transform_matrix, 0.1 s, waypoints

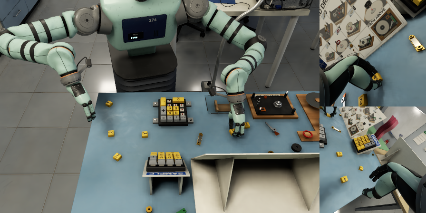R 494 -269 929, 3 2 -100, 95 30 4, 32, tips 13 17 105, 18 62 105, 3 62 106. L 604 232 815, 4 0 -100, -100 -1 -4, 18, tips 13 -22 104, 18 -53 105, 4 -54 105. Base. Camera 1119 -174 1575, -67 16 -72, 24 97 0
right matrix: -0.297 0.954 0.035 0.494 0.955 0.297 0.020 -0.269 0.009 0.039 -0.999 0.929; gripper: 0.032; thumb: 0.013 0.017 0.105; index: 0.018 0.062 0.105; middle: 0.003 0.062 0.106
left matrix: 0.008 -0.999 0.036 0.604 -1.000 -0.009 -0.004 0.232 0.005 -0.036 -0.999 0.815; gripper: 0.018; thumb: 0.013 -0.022 0.104; index: 0.018 -0.053 0.105; middle: 0.004 -0.054 0.105
base: 0.000 0.000 0.000

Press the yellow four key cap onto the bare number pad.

right matrix: -0.297 0.954 0.035 0.493 0.955 0.297 0.020 -0.270 0.009 0.039 -0.999 0.930; index: 0.017 0.062 0.105; middle: 0.003 0.061 0.105
left matrix: 0.008 -0.999 0.036 0.605 -1.000 -0.009 -0.004 0.232 0.005 -0.036 -0.999 0.817; gripper: 0.002; thumb: 0.014 -0.036 0.102; index: 0.018 -0.045 0.104; middle: 0.004 -0.052 0.105
base: 0.000 0.000 0.001
